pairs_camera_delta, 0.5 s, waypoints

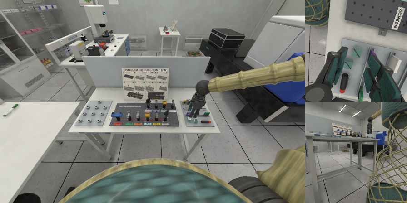R 292 82 747, 0 71 71, 9 -71 70, 45. Base. Camera 1558, 0 -71 -71

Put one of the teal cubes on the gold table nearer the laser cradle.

position x=-1 y=+52 z=+56 rotation rx=-0.1 ry=-3.5 rz=-3.5 | base forward=+0 left=+0 turn_left=+0.0
